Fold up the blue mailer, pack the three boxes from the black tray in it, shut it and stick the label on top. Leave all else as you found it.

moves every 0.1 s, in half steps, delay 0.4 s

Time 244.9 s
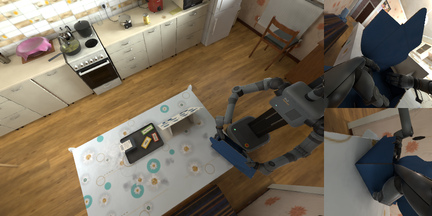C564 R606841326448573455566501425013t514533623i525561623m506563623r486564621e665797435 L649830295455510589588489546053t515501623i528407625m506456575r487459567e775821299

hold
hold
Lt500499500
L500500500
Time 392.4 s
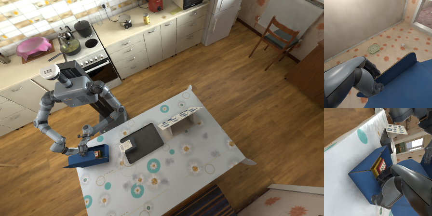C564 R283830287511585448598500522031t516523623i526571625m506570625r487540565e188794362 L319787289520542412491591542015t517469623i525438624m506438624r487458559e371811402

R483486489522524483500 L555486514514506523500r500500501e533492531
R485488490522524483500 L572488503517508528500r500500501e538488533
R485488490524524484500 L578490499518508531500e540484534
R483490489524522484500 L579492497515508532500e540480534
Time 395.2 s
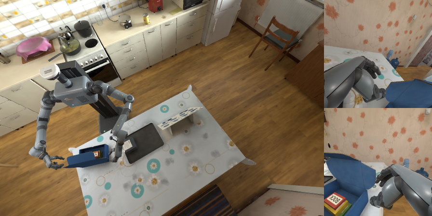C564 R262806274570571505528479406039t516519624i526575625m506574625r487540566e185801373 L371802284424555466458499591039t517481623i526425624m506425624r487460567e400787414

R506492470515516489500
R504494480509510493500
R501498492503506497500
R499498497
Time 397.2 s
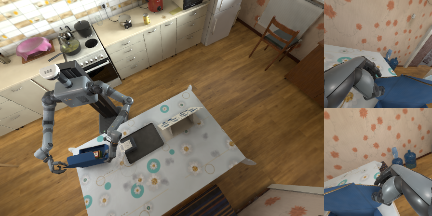C564 R276801263584555500499502400016t517530624i525563625m506564625r487540566e197805366 L358803283424555465457499590024t517474623i525432624m506435624r487460567e397791411

R503500499t500506499m500494499 L496500498t500496500m500505500
Rt500506498m500497498 Lt500496500i500504500m500505500
R502500501t501512496i500495498m500495497r500501498 Lt500496500i500504500m500500499
Rt502519492i499492496m500492495r500500497 L499500502t500496500i500504500m500499499
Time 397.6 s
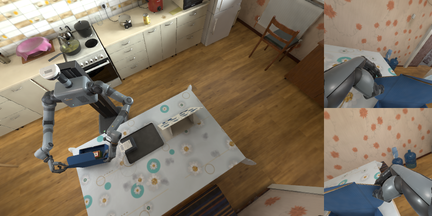C564 R276801264584555500499502400002t517537624i524556625m506557625r487540566e198805366 L358802283424555465457499590016t517471623i525436624m506441625r487460567e397791411

R502500501t503519492m500491495 Lt500496500i500504500m500499500
Rt503518493i499491497r500500497 Lt500496500i500504500
Rr500500497 Lt500496500i500504500m500499500
Rm500490496 Lt500496500i500504500
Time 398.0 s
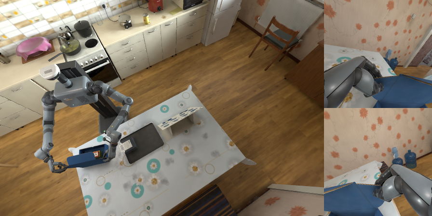C564 R277801263584555500499501400000t517539624i524553625m506556625r487540566e198805366 L358802282424555465457499590008t517467623i525440624m506445625r487460567e396791411

Ri499491496r500500497 Lt500499500m500501500e504492500
Lt501495498i500503499m500504499r500500499e515474500
Lt501488495i500506497m500508497r500500497e524458499
Rr500501498 Lt502483493i499508496m500509496e526452500
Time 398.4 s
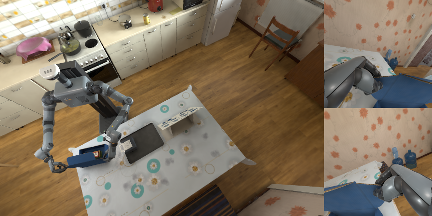C564 R277801264584555500499501400000t516540623i524553625m506556624r487540561e198805366 L358802283424555465457499590002t517462623i524445625m506442625r487460567e396791411

L500498500r500500497e524452499
R500500504500504500500 L498498504500496500500r500500497e514474503
R501500509500510500500r500501499 L497500507500492500500r500500497
R500500517500518500500 L494500515500482500500r500500497
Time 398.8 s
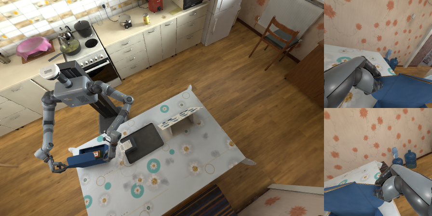C564 R277801263584555500499501400000t516539623i524553624m506555625r487540559e198805366 L358803283424555465457499590000t517460623i524446624m506444624r487460565e399786411

R501500524500526500500 L489500521500474500500
R504500527500532500500 L483502526500468500500r500499497
R508500529500536500500 L479502524500464500500
R512500529500536500500 L478502521499464502500
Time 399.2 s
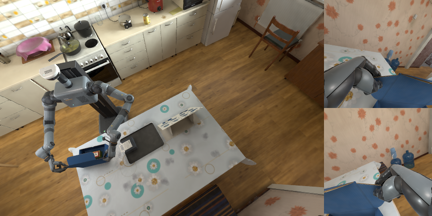C564 R277801264583555496494501400000t516539623i524553624m506555625r487542557e198806367 L357803283426555462453499588000t516460623i524446624m506444624r487460561e402781412

R517500528500536500500 L475502520499464502500m500509496r500499499
R521500528500534500500 L472502517500464500500e450552497
R524500527500534500500t505517493r500501500e555522524 L468502515500464500500e449546488
R527500524500534500500e557518519 L467502512500466500500t503486495i499509497r500499499e447542481
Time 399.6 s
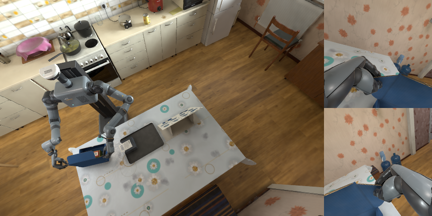C564 R276802269580555475470501405000t516540623i524553624m506556625r487542557e203814375 L355803288438556445433499574000t516459622i524446624m506444624r487459558e396795417

R528500522500534500500e559516513 L467504508500466500500e446538474
R531500519500536500500e550508503 L464504505500464500500e444530467
R534500516500536500500e536498486 L462504502500464500500t502485494i499510496m500505497
R535500514500532500500t502518493i499489496m500494497e528492474 L462504498500466500500
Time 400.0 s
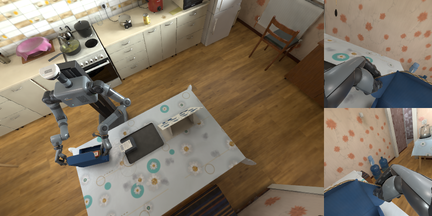C564 R279802274570556455446500416000t517540623i524554625m506554624r486543557e215820383 L351802291455555430416499554000t517459622i524445624m506445624r487458557e385806418

R536500512500530500500e527490466 L461506495502468501500
R533500509500524500500e524490469 L467506495502476501500
R524500505500516500500e517490474 L474504494502486501500
R518500503e509494484 L483504495502494501500
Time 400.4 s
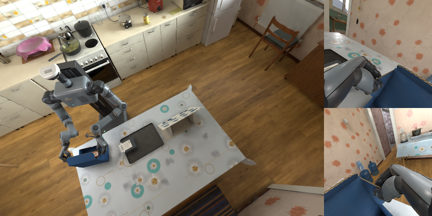C564 R284802278556555438426500433000t518539623i524555625m506552624r486543557e225822383 L345802292475555420404500529000t518460623i524444625m506447623r486457557e374813411

Re503496493 Lt499485494m500505498
hold
hold
R506504507e492500499 L490508503
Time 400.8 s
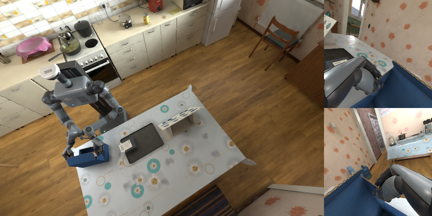C564 R288801279544555429415500447000t518539623i524556625m506553624r486543557e229820378 L341802292490555417401500512000t519460623i524442625m506445623r486457556e365815404

R504510512e483500500 L489514511
R502516522e480504511 L487522521
R501524530e480508522 L485528531502502501500
R499528534503494499500 L484534534
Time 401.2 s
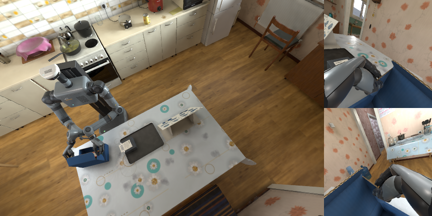C564 R288801279544555429415500447000t519539623i524556626m506554624r486543557e229820377 L341802292491555417401500511000t519460623i524442625m506445623r486457556e364815403

R500532532 L486538535
R499536530t501517494m500494497 L487542532504502500500
R500538528 L489544528
R497538523 L492544525
